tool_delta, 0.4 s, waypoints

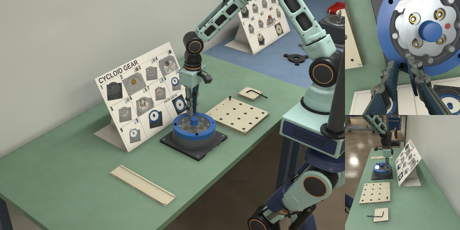R 74 981 1541, 0 100 0, -56 0 -83, 19. Base. Camera 1064, 0 55 84, 100 0 0

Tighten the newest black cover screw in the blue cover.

R500500501500500409500 B500500500
